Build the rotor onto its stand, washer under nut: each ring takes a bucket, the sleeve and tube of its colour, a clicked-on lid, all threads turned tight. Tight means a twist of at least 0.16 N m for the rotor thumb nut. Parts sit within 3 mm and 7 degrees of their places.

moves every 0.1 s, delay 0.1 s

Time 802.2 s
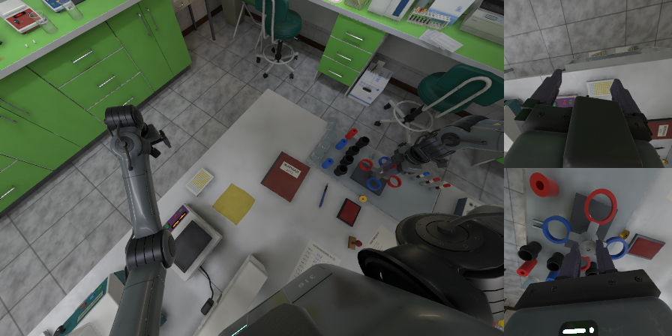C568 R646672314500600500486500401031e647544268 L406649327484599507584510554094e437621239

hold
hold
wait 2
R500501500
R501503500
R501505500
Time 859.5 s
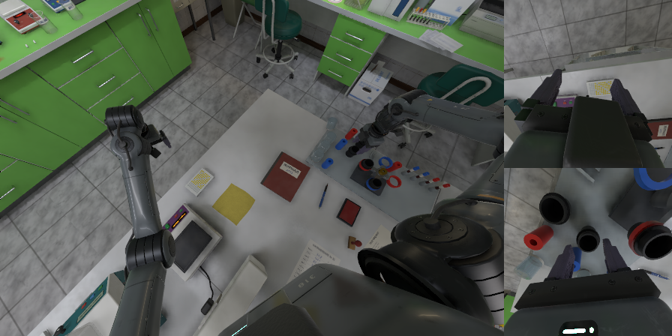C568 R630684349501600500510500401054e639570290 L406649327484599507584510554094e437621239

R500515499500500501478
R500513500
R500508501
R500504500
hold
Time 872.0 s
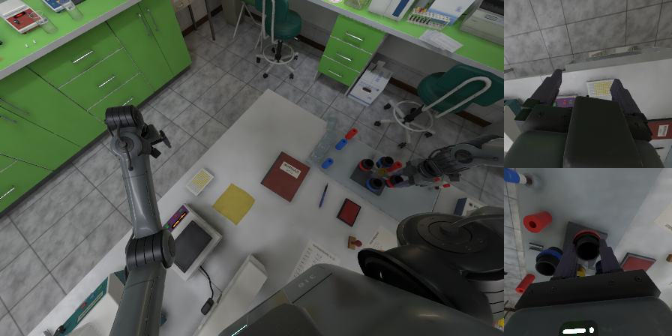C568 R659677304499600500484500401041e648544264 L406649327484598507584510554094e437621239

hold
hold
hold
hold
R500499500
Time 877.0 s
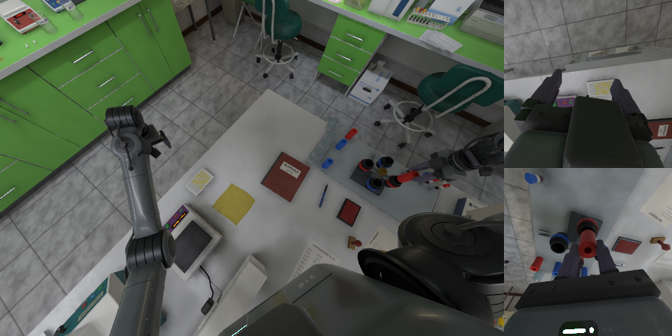C568 R661658304485599501484499401033e648535253 L406649327484599507584510554094e437621239

hold
R501500500
hold
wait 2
R500503500501500501500
R500506500
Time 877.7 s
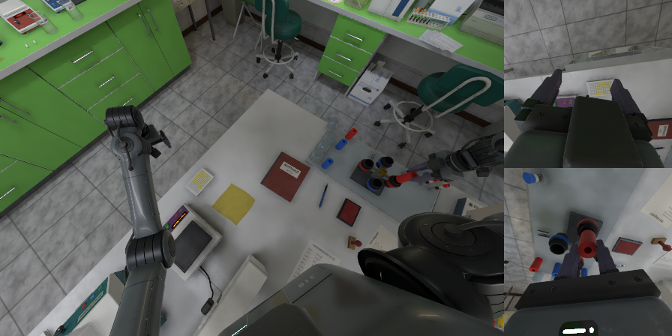C568 R661659304485599502484499401033e648536254 L406649327484598507584510554094e437621239

R500507500501500500500
R500506500500500498500
R498505500499500495500
R497504501499500493500
R496506501499500492500
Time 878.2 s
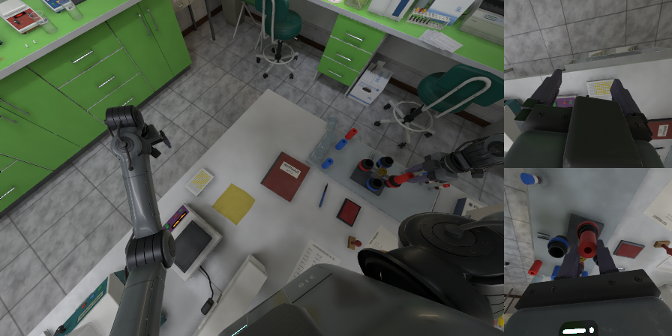C568 R661663305489599502484500401033e648537255 L406649327484599507584510554094e437621239

R496508500499500492500
R497512500499500494500
R499517500
R500517500500500499500
R500514500
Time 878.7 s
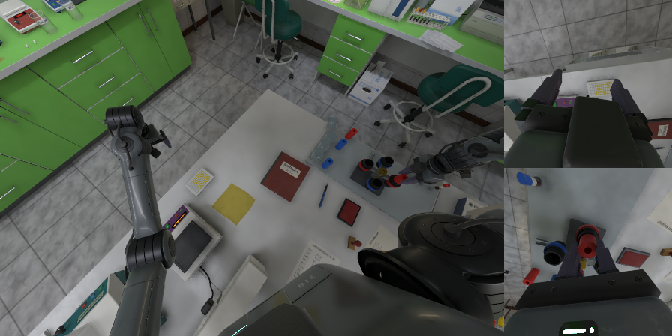C568 R659670305499600500484500401033e649541259 L406649327484598507584510554094e437621239

R500512500
R500509501500500500513
hold
R500500500
hold
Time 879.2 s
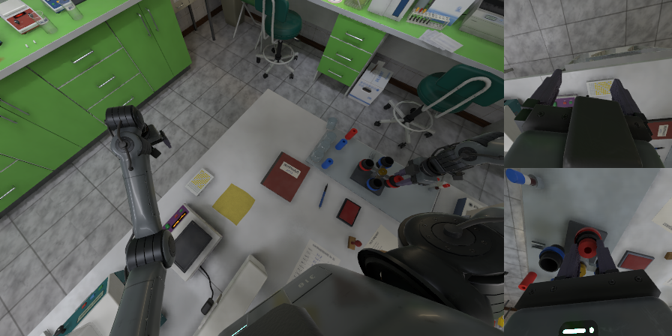C568 R659674305499600500484500401040e649543261 L406649327484598507584510554094e437621239

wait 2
R500499500
R499493501
R497487504
R491487512
R483490523e500504504
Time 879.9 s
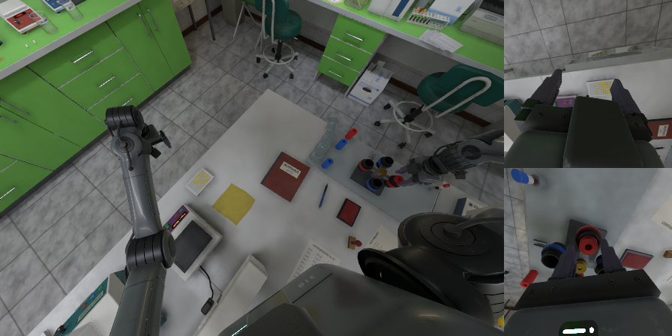C568 R659671305499600500484500401046e649541260 L406649327484599507584510554094e437621239

R474495533
R468500540
R467503543
R466504544
R466504543500500499500
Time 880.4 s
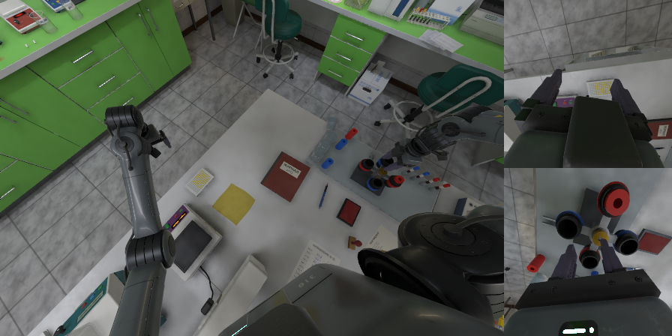C568 R645669324499600500484500401046e648547269 L406649327484598507584510554094e437621239

R467503543
R467503543
R467504542
R468506540
R472510536
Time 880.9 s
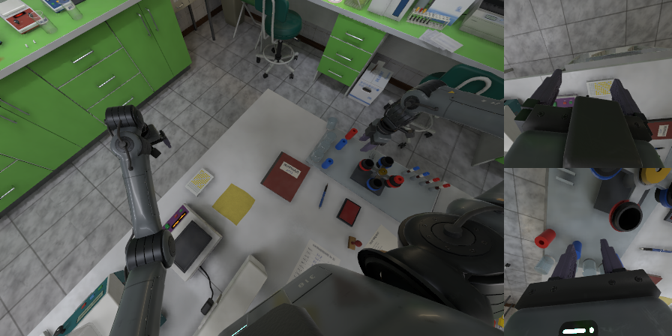C568 R625671349500600500484500401046e640567289 L406649327484598507584510554094e437621239

R481518525
R490524513
R497520504
R499513501
hold
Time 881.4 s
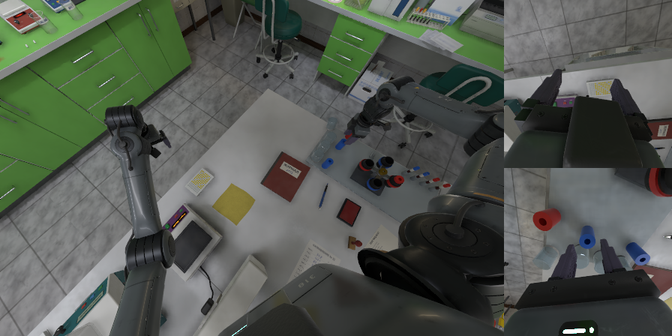C568 R617680359500600500484500401046e634576296 L406649326484598507584510554094e437621239

R500502500
hold
hold
hold
R500503500
R501507500
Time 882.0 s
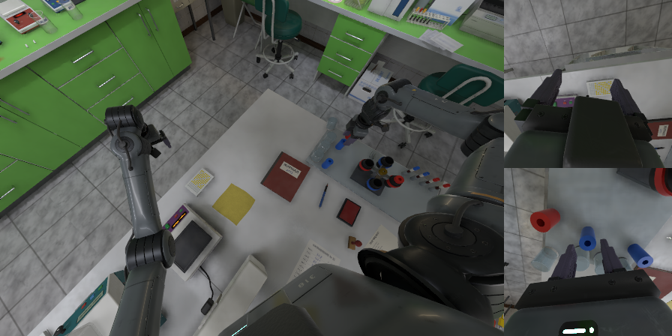C568 R617681359500600500484500401046e634577296 L406649327484599507584510554094e437621239

R500512500
R500514500500500500479
R500511500
R500507499
hold
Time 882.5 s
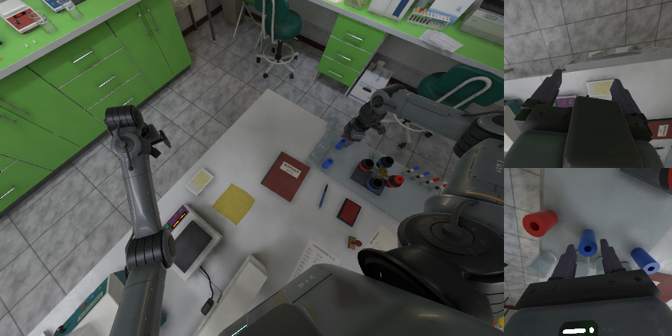C568 R617687359500600500484500401039e632580297 L406649327484598507584510554094e437621239

hold
hold
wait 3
R501496500
R502488499
R504475497
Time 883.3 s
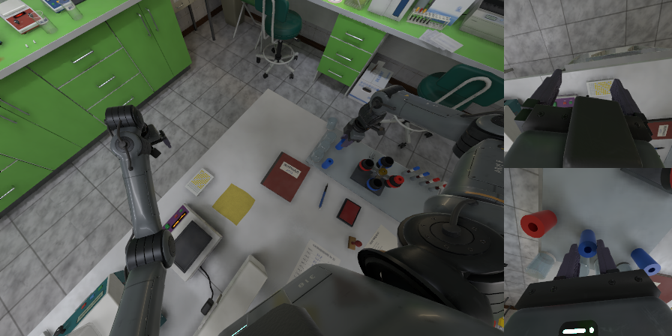C568 R617686358500600500484500401034e633579296 L406649326484598507584510554094e437621239

R510466493
R519464487500500502500
R526468480500500504500
R532474475500500504500
R535479472500500504500e517470469
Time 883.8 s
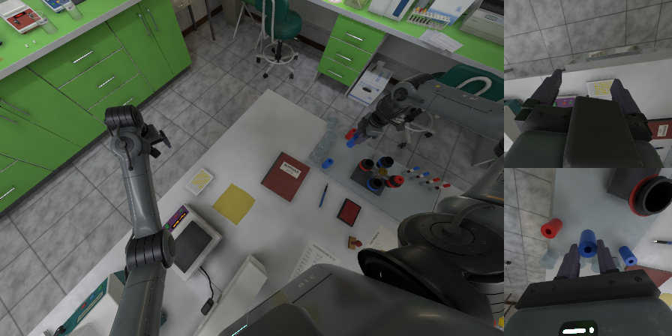C568 R625671353498600501484501401034e641567288 L406649327484599507584510554094e437621239

R536481472500500505500e513473471
R536481472500500505500e511473470
R537481472500500504500
R534482473500500504500
R531484476501500503500
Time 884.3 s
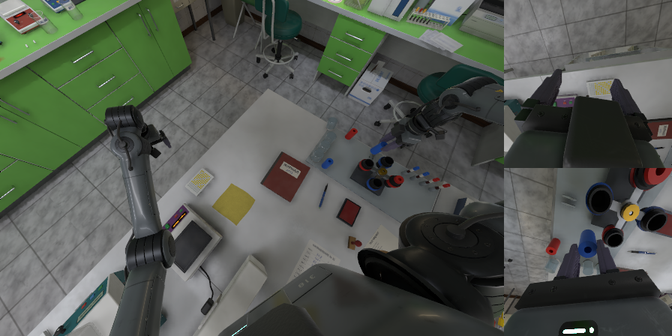C568 R645660337489599501484500401034e647551273 L406649327484599507584510554094e437621239

R526488480501500503500
R519498485
R513508491
R506511496
R502509498
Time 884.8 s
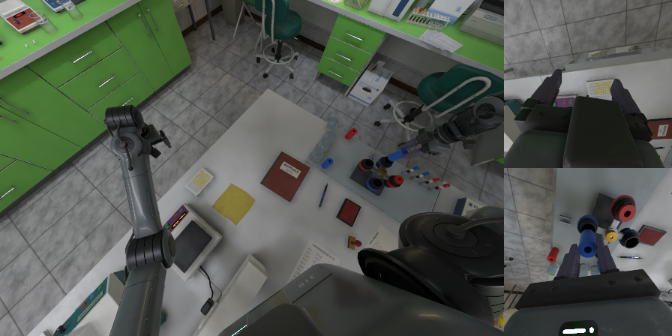C568 R658657327485599502484500401034e648546266 L406649327484599507584510554094e437621239

R500505500500500500500
hold
hold
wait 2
R500503500
R499506500501500501500
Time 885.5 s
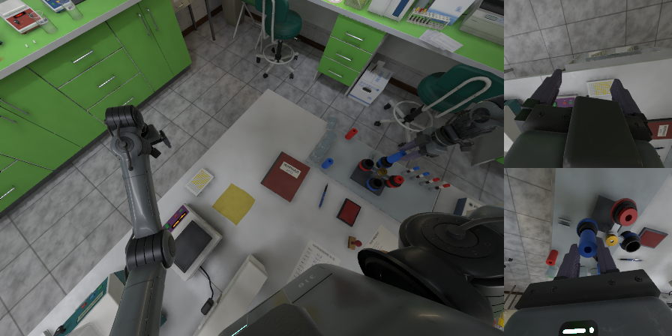C568 R658659327485599502484500401034e649547266 L406649327484598507584510554094e437621239

R499506500501500500500
R500505500500500498500
R499505501499500496500
R497505501499500493500
R496506500499500492500
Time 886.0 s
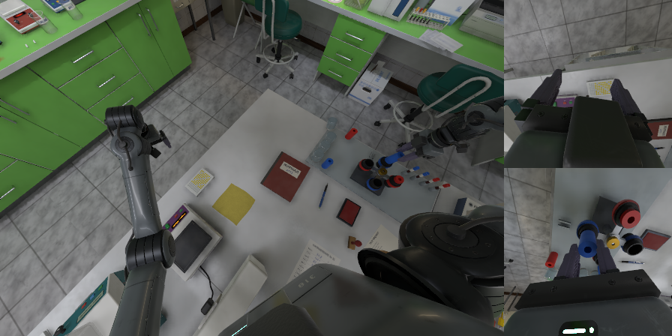C568 R658662328488599502484500401034e649548267 L406649327484599507584510554094e437621239

R496508500499500492500
R497512501499500494500
R498516501499500497500
R500517500
R500515500
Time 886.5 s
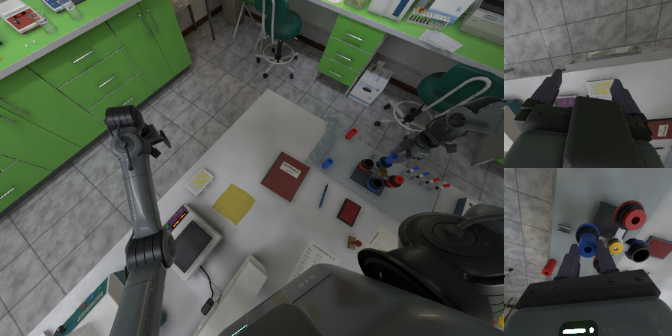C568 R656668328499600500484500401034e648550270 L406649327484598507584510554094e437621239

R500512500
R500509500500500500512
hold
R500500500
hold
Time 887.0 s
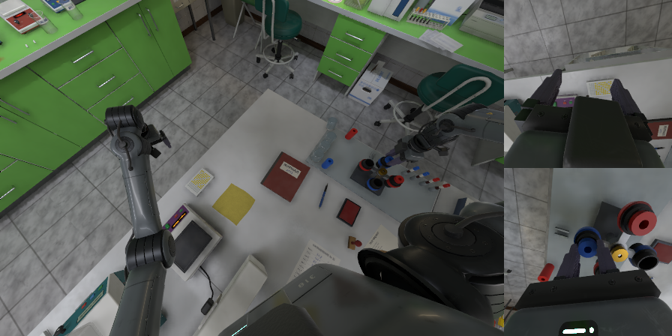C568 R656674328499600500484500401037e647553273 L406649327484598507584510554094e437621239

hold
hold
R500499500
R499494500
R497489500
R490487501500501500500
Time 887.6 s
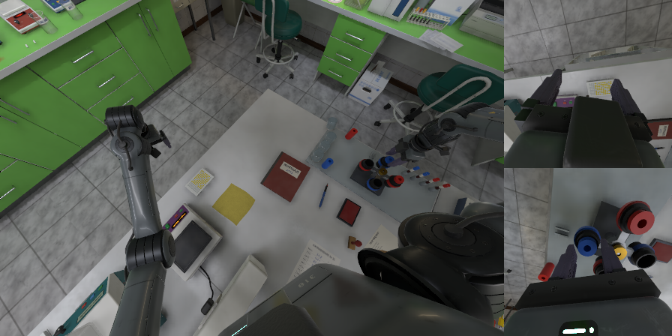C568 R655671328499600500484500401046e648551272 L406649327484599507584510554094e437621239

R481489501500503500500
R469496502500504500500
R459503503500505500500
R452506504500506500500
R450507503500506500500
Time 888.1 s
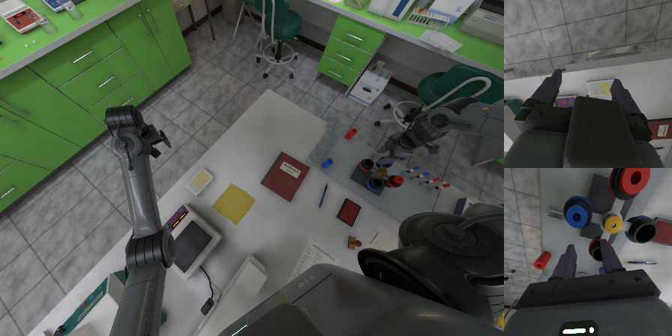C568 R637670329500600500476500403046e647552273 L406649327484598507584510554094e437621239

R450506503500506500500
R450506503499506500500
R449506504500506500500
R449507504500506500500
R453507503500507500500
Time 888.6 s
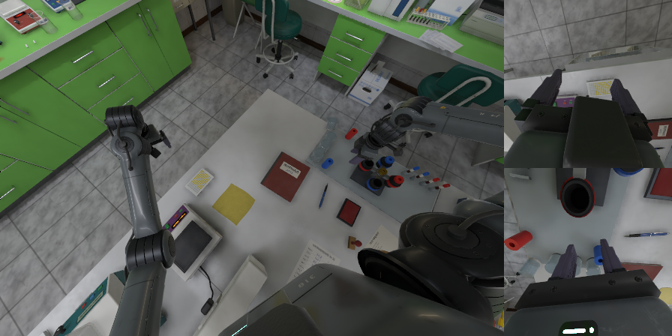C568 R612673331500600501466501406046e645558279 L406649327484598507584510554094e437621239

R458507503500506500500
R469512502500504500500
R481517501
R492516500
R498511500
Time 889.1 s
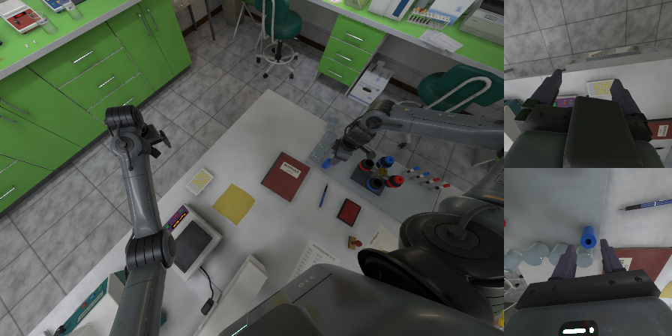C568 R595679331500600500459500409046e640569289 L406649327484598507584510554094e437621239

R500505500
hold
hold
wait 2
R500504500
R500508500
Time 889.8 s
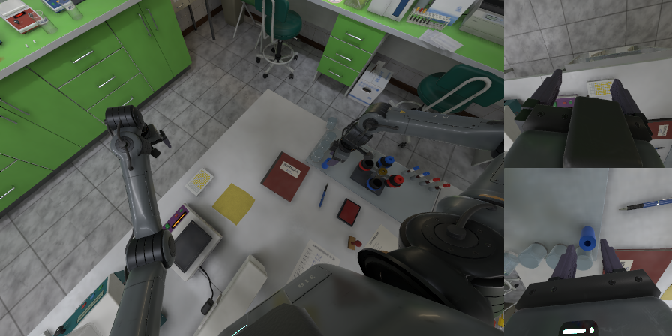C568 R594681332500600500459500409046e639570290 L406649327484599507584510554094e437621239

R500512500
R500513500500500500480
R500511500
R501507500
R501503500
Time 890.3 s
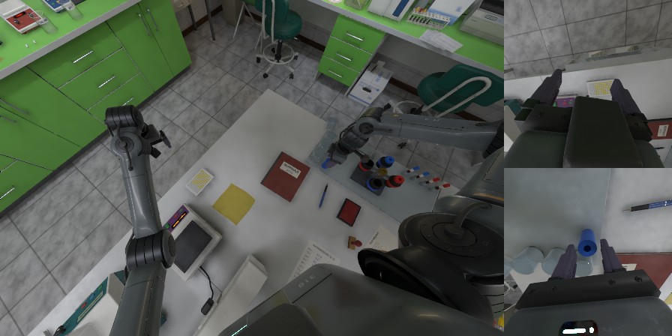C568 R594687331500600500459500409046e638573292 L406649327484598507584510554094e437621239

R500501500
hold
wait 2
R500499500500500500490
R500494500
R501486499
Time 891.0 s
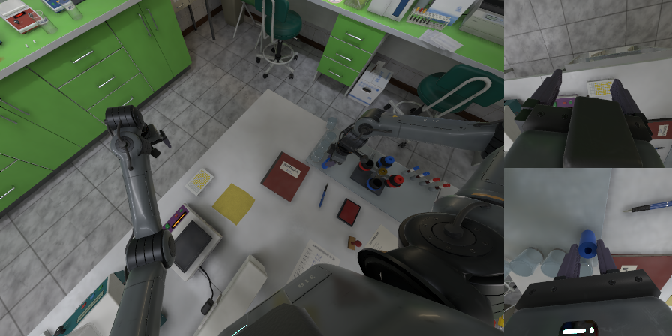C568 R595687331500600500459500409033e638573292 L406649327484598507584510554094e437621239

R506474496
R513464492
R522464485500497502500e518471471
R530469479500493504500
R536475474501492505500
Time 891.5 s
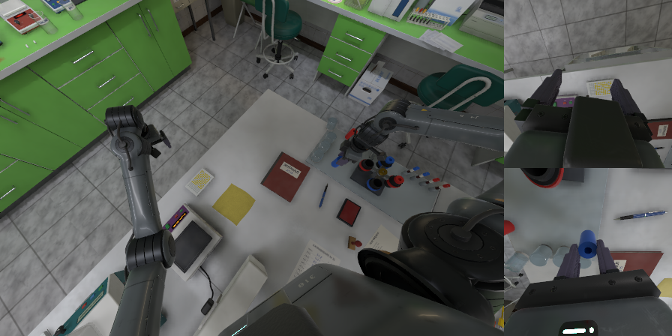C568 R602672327498600501462500407033e644563283 L406649327484598507584510554094e437621239

R539480472501493505500
R539481472501493505500
R540480472501493504500
R539481473501494504500
R537483475501494504500
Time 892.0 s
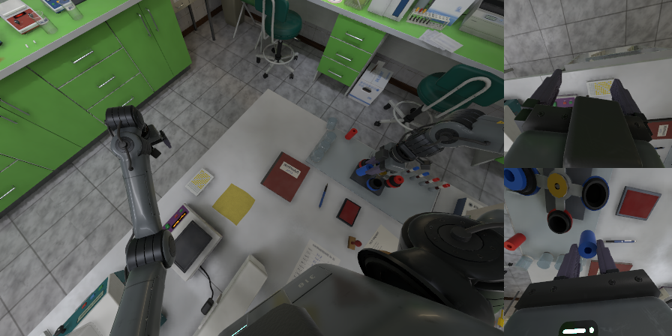C568 R623660311490599502475500403033e650543259 L406650327484599507584510554094e437621239

R530485479501494503500
R524490483500495503500e498491479
R518500487500497502500e499497489
R512508492e500501497
R506510496
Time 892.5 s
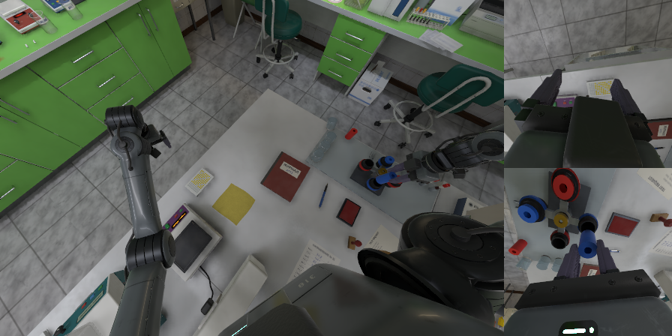C568 R637656302484599502484499401033e648535246 L406649327484599507584510554094e437621239

R502509499
R501505500
R500502500
hold
hold
hold
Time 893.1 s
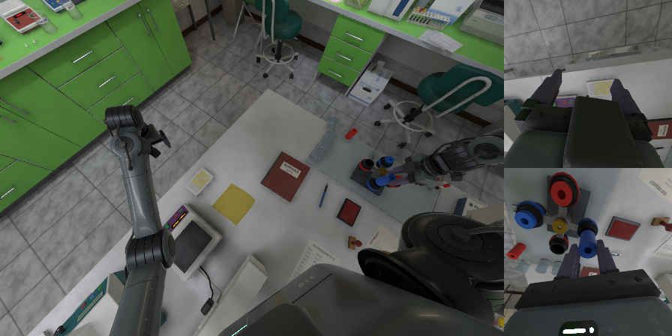C568 R638659301484599502484500401033e649536246 L406649327484598507584510554094e437621239

R500503500
R499507500
R499507500
R500505501500499498500
R499504501500499495500
R497505501499500493500
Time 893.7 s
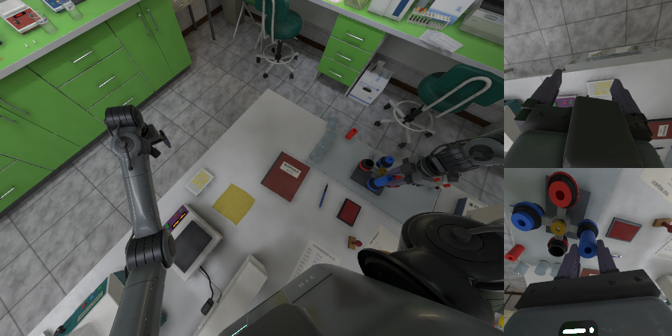C568 R638662301485599502484500401033e649537248 L406649327484599507584510554094e437621239

R496506500499501492500
R496508500499500492500
R497513501499500494500
R499517501499500497500
R500516500
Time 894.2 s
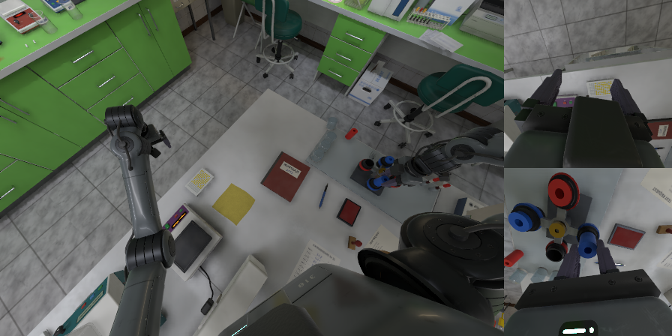C568 R636666301499600500484500401033e649540254 L406649327484598507584510554094e437621239

R500514499
R500512500
R500509500500500500513
hold
hold
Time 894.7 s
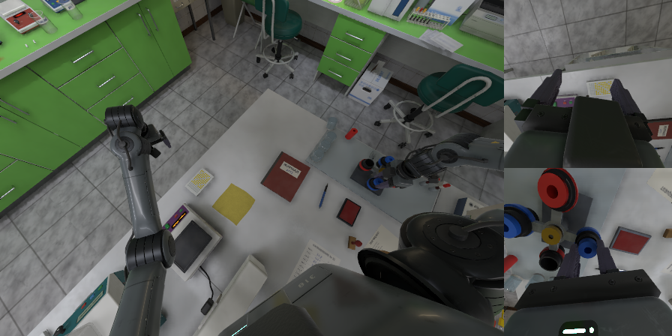C568 R636674302499600500484500401033e650544259 L406649327484598507584510554094e437621239

hold
hold
hold
R500499500
R500494501
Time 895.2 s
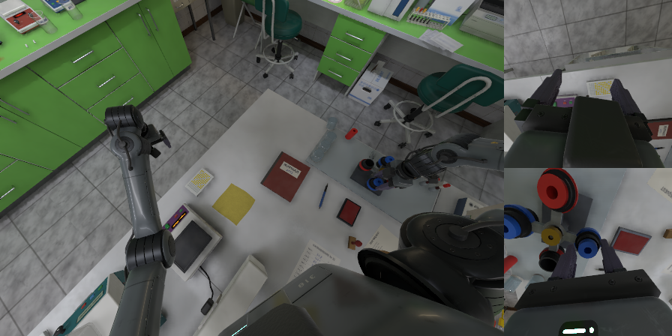C568 R636674301499600500484500401046e650544259 L406649327484599507584510554094e437621239

R500489503
R499487513
R499488525
R498493538
R498499546e499521525
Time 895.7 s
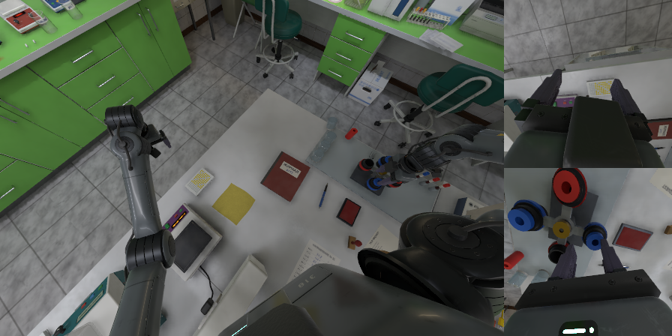C568 R636668307499600500484500401046e649543259 L406649327484599507584510554094e437621239

R498503551
R498503552
R498503551
R498503551
R498503551
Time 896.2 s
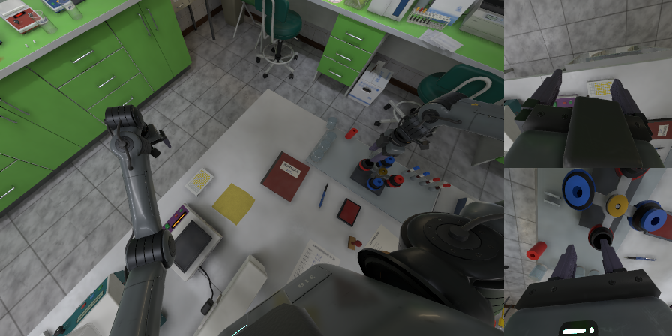C568 R635669334499600500484500401046e647555276 L406649327484598507584510554094e437621239

R498503552
R499503551501500499500
R499503550
R498507546
R498513540500500499500
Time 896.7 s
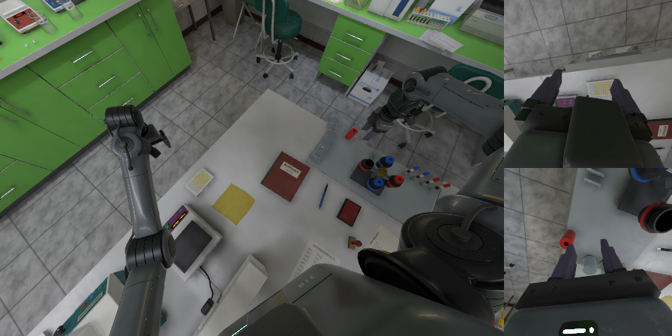C568 R634671362499600500484500401046e636573295 L406649327484598507584510554094e437621239

R499519527
R500521513
R502518505
R502512502
R501505501
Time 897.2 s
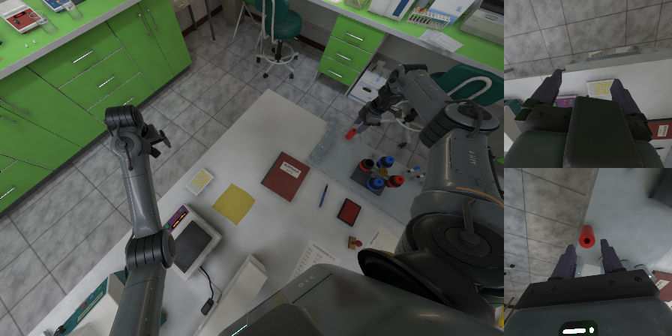C568 R633680374500600500484500401046e620585308 L406649326484598507584510554094e437621239

hold
hold
R500500500
hold
hold
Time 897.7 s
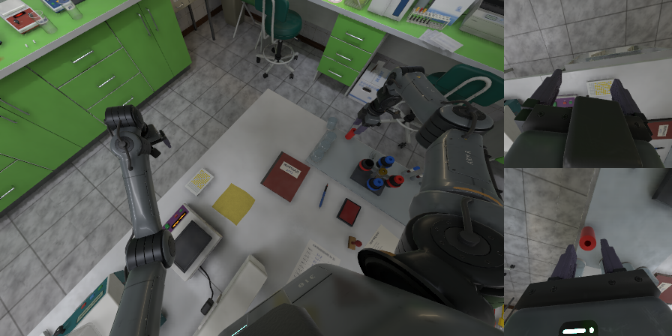C568 R633681375500600500484500401046e619585308 L406649327484599507584510554094e437621239

R500504500
R500508500
R500512500
R500514500500500500479
R500512500
